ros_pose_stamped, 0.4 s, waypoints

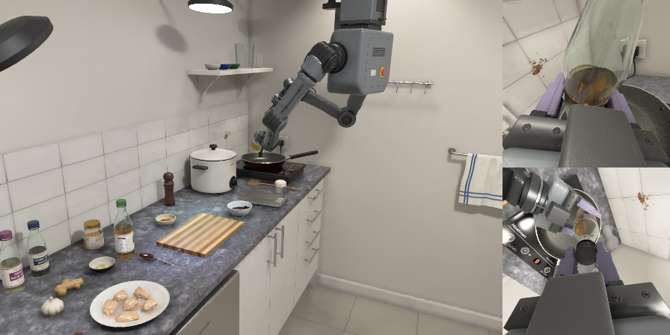R 516 -43 376, 53 2 -84, 84 -5 53, 32. L 603 -45 246, 74 -67 -6, -63 -66 -42, 60. Base. Camera -827 1715 708, 62 -73 -28, -76 -65 1
right_pose: {position: {x: 0.5162, y: -0.0433, z: 0.3764}, orientation: {x: 0.693, y: 0.665, z: 0.206, w: 0.187}}
right_gripper: {position: 0.0315}
left_pose: {position: {x: 0.6031, y: -0.0447, z: 0.2461}, orientation: {x: 0.608, y: -0.401, z: 0.677, w: 0.104}}
left_gripper: {position: 0.0600}
base: {forward: 0.0000, left: 0.0000, turn_left: 0.000}

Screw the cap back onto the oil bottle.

right_pose: {position: {x: 0.5175, y: -0.0433, z: 0.3747}, orientation: {x: 0.912, y: 0.296, z: 0.271, w: 0.079}}
right_gripper: {position: 0.0000}
left_pose: {position: {x: 0.6026, y: -0.0455, z: 0.2487}, orientation: {x: 0.607, y: -0.400, z: 0.679, w: 0.105}}
left_gripper: {position: 0.0503}
base: {forward: -0.0001, left: 0.0002, turn_left: 0.000}
